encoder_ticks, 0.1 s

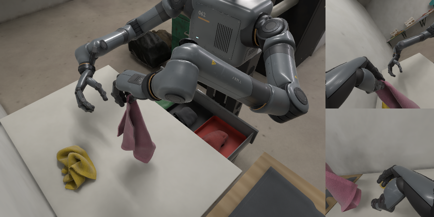R joints 25 46 -17 102 86 -49 38, 631 -127 311, -9 86 -49, 99 11 0, 46, tips 16 15 124, 26 78 125, 6 78 125, -15 78 121. L joints 63 53 -28 92 108 -71 -26, 621 81 482, 5 -35 -94, -28 90 -35, 0, tips 15 -39 124, 24 -51 125, 6 -51 126, -13 -48 121. Torso joints 637. Base. Camera 872 490 953, -46 -49 -74, -73 69 0
2333,2575,1852,3212,3026,1496,2481,46,16,15,124,26,78,125,6,78,125,-15,78,121,2762,2653,1730,3098,3272,1238,1757,0,15,-39,124,24,-51,125,6,-51,126,-13,-48,121,637,0,0,2048

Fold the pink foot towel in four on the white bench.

2336,2577,1860,3205,3051,1479,2456,46,17,15,124,26,79,125,6,78,124,-15,79,121,2765,2642,1742,3082,3304,1200,1713,0,21,-74,107,22,-31,116,6,-38,119,-13,-48,121,637,0,0,2048
